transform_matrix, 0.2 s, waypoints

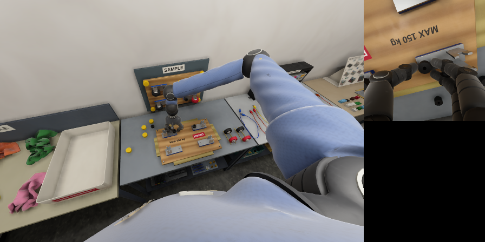R 656 -75 65, 1 0 -100, 30 95 0, 27, tips 0 -26 176, 15 23 177, -15 24 178. Camera 131 -21 865, 59 -13 -79, -22 -98 0
matrix: -0.953 0.302 0.008 0.656 0.302 0.953 -0.005 -0.075 -0.009 -0.002 -1.000 0.065; gripper: 0.027; thumb: 0.000 -0.026 0.176; index: 0.015 0.023 0.177; middle: -0.015 0.024 0.178

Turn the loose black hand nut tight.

matrix: -0.995 -0.103 0.008 0.657 -0.103 0.995 0.000 -0.075 -0.008 -0.001 -1.000 0.067; gripper: 0.028; index: 0.015 0.024 0.177
